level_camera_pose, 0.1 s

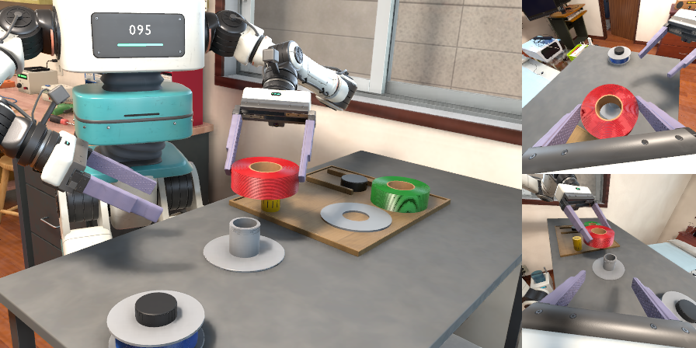R -169 328 824, 84 50 23, 26 0 -97, 109. L 19 310 933, -13 69 -71, -99 0 17, 122. Base. Camera 443, 1 32 95, 100 -4 0
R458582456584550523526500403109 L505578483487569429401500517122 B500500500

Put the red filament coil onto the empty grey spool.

L499577472492568427401500511114
